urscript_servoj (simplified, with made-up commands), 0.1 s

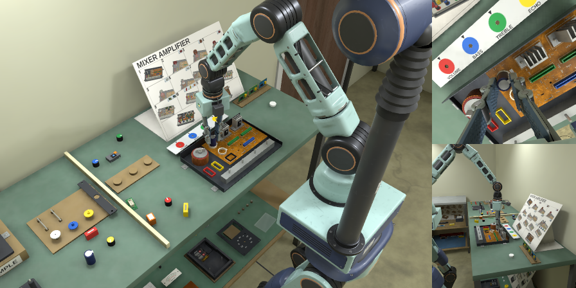R joints -11 36 -13 108 12 37 10, 502 -1 907, 0 -1 -100, -34 -94 1, 23. Torso joints 398. Base. Camera -274 790 1904, 51 -53 -68, -72 -70 1
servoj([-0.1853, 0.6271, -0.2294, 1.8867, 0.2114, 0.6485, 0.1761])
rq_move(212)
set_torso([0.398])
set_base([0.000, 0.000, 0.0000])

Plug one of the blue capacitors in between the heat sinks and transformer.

servoj([-0.1793, 0.6487, -0.2226, 1.8829, 0.2170, 0.6323, 0.1718])
rq_move(255)
